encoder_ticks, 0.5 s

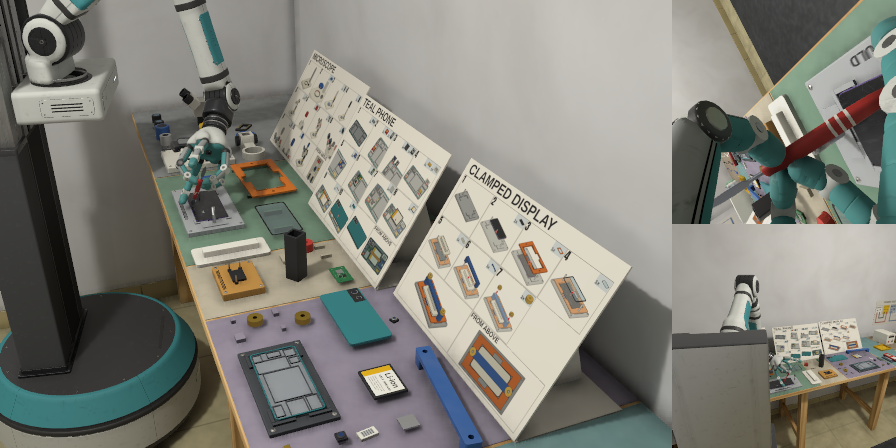R joints 14 42 124 -77 57 50, 385 -296 97, -26 -78 -57, 94 -7 -33, 7, tips 0 -13 131, 90 -29 145, 7 8 132, -7 8 131, -90 -29 145. Torso joints 680. Base. Camera 464 -1791 747, 14 88 -46, 99 -16 -1
2212,2527,3458,1173,2701,2614,7,0,-13,131,90,-29,145,7,8,132,-7,8,131,-90,-29,145,680,0,0,2048

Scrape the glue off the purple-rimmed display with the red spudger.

2129,2500,3504,1241,2714,2641,0,0,1,123,89,-29,145,4,-8,118,-1,-7,116,-89,-29,145,680,0,0,2048
